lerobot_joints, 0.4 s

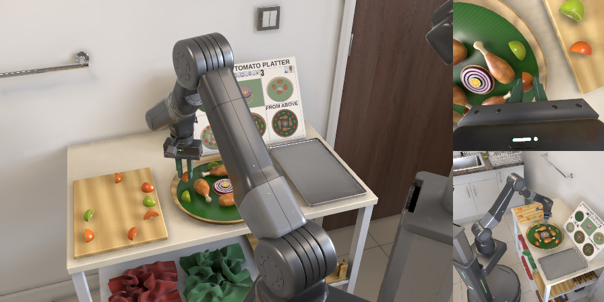R joints 28 54 72 0 54 43, 544 -328 47, 0 0 -100, 94 33 0, 20. Torso joints 454. Base. Camera -109 560 866, 41 -72 -56, -87 -49 -1
{"j1.pos": 27.6, "j2.pos": 54.3, "j3.pos": 72.3, "j4.pos": -0.2, "j5.pos": 53.5, "j6.pos": 43.1, "grip.pos": 19, "t1.pos": 454.3, "forward.pos": 0.0, "left.pos": 0.0, "turn_left.pos": 0.0}

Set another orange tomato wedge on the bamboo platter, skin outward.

{"j1.pos": 27.6, "j2.pos": 55.8, "j3.pos": 72.4, "j4.pos": -0.2, "j5.pos": 51.9, "j6.pos": 43.1, "grip.pos": 15, "t1.pos": 454.3, "forward.pos": 0.0, "left.pos": 0.0, "turn_left.pos": 0.0}
